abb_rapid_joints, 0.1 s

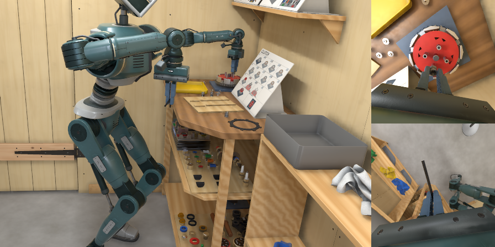R joints 126 74 -110 112 -75 101 -60, 382 -356 1027, 0 0 -100, -99 -13 0, 4. L joints 88 72 -76 52 -98 99 -42, 432 643 955, 0 0 -100, 36 93 0, 18. Torso joints 344. Base. Camera 758 -1472 1388, -25 90 -35, 95 30 7
T_ROB_R: MoveAbsJ [126.4,73.8,-109.9,112.2,-75.3,100.5,-59.5], vmax, fine, tool0;
T_ROB_R: g_MoveTo 4.0;
T_ROB_L: MoveAbsJ [87.6,72.5,-75.8,52.2,-97.8,99.0,-42.1], vmax, fine, tool0;
T_ROB_L: g_MoveTo 18.0;
Set_torso [344.3];
Set_base [0.0,0.0,0.0];

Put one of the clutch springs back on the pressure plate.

T_ROB_R: MoveAbsJ [126.3,73.4,-109.9,112.0,-75.2,100.5,-59.3], vmax, fine, tool0;
T_ROB_R: g_MoveTo 0.5;
T_ROB_L: MoveAbsJ [86.0,72.2,-76.1,51.5,-97.1,97.3,-42.4], vmax, fine, tool0;
T_ROB_L: g_MoveTo 0.0;
Set_base [-0.1,0.0,0.0];
